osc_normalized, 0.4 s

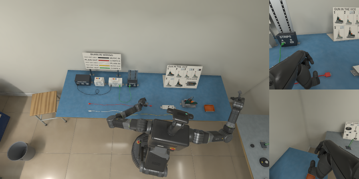R 458 -599 421, 63 13 -77, 19 -98 -1, 13, tips 18 27 106, 17 67 108, 6 44 74, -10 40 66, -22 39 60. L 404 194 57, 19 -56 -81, -95 -30 -1, 14, tips 17 -27 107, 17 -68 108, 6 -43 74, -10 -40 66, -21 -39 60. Base. Camera -375 279 1710, 49 4 -87, 18 -98 5

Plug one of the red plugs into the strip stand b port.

[0.003, 0.000, -0.001, 0.000, 0.000, 0.000, 0.72, 0.000, 0.000, 0.000, 0.000, 0.000, 0.000, 0.000, 0.000, 0.000, 0.000, 0.000, 0.000, 0.000, 0.000, 0.000, -0.039, -0.085, -0.042, 0.014, 0.025, -0.172, 0.71, 0.000, 0.000, 0.000, 0.000, 0.000, 0.000, 0.000, 0.000, 0.000, 0.000, 0.000, 0.000, 0.000, 0.000, 0.000, 0.000, 0.000, 0.000]
